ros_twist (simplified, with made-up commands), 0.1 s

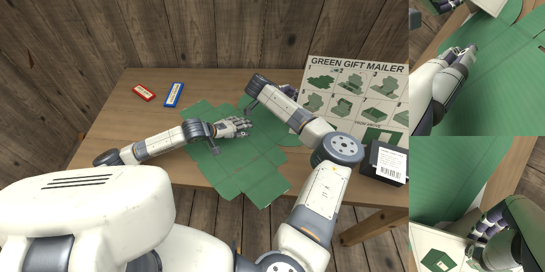R 671 -351 894, -23 -86 -45, 90 -2 -43, 0, tips 15 38 125, 21 53 124, 4 52 125, -12 53 121, -28 54 110. L 560 -107 805, 16 -18 -97, -63 74 -24, 29, tips 55 -104 74, 27 -143 96, 4 -153 102, -18 -145 98, -40 -123 85. Base. Camera 44 -145 1533, 58 17 -80, 15 -98 -10

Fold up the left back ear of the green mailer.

right_twist: {linear: {x: 0.000, y: 0.000, z: 0.000}, angular: {x: 0.00, y: 0.00, z: 0.00}}
right_gripper: {position: 0.006}
right_thumb: {thumb_x: 0.000, thumb_y: -0.026, thumb_z: 0.001}
right_index: {index_x: 0.000, index_y: 0.024, index_z: -0.001}
right_middle: {middle_x: 0.000, middle_y: 0.024, middle_z: 0.001}
right_ring: {ring_x: -0.001, ring_y: 0.024, ring_z: 0.002}
right_little: {little_x: 0.000, little_y: 0.014, little_z: 0.002}
left_twist: {linear: {x: 0.000, y: 0.000, z: 0.000}, angular: {x: 0.00, y: 0.00, z: 0.00}}
left_gripper: {position: 0.029}
left_thumb: {thumb_x: 0.000, thumb_y: 0.000, thumb_z: 0.000}
left_index: {index_x: 0.000, index_y: 0.000, index_z: 0.000}
left_middle: {middle_x: 0.000, middle_y: 0.000, middle_z: 0.000}
left_ring: {ring_x: 0.000, ring_y: 0.000, ring_z: 0.000}
left_little: {little_x: 0.000, little_y: 0.000, little_z: 0.000}
cmd_vel: {linear: {x: 0.000, y: 0.000}, angular: {z: 0.00}}
